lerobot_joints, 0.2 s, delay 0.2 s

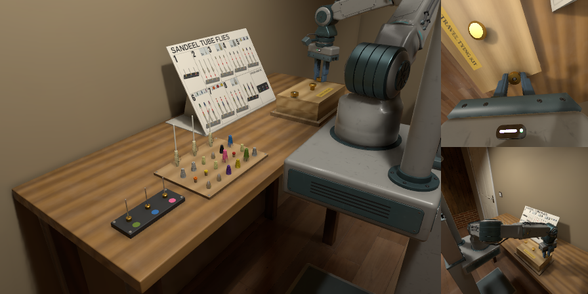R joints -80 -63 -109 98 -64 69 -81, 358 -443 94, 1 0 -100, 94 -35 1, 26. Torso joints 562. Base. Camera -131 836 480, 54 -71 -46, -80 -60 -3
{"j1.pos": -79.7, "j2.pos": -63.3, "j3.pos": -108.5, "j4.pos": 98.2, "j5.pos": -64.1, "j6.pos": 69.1, "j7.pos": -81.1, "grip.pos": 24, "t1.pos": 562.3, "forward.pos": 0.0, "left.pos": 0.0, "turn_left.pos": 0.0}

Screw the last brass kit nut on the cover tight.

{"j1.pos": -82.5, "j2.pos": -57.3, "j3.pos": -115.8, "j4.pos": 98.0, "j5.pos": -57.1, "j6.pos": 63.7, "j7.pos": -31.6, "grip.pos": 0, "t1.pos": 562.3, "forward.pos": 0.0, "left.pos": 0.0, "turn_left.pos": 0.0}
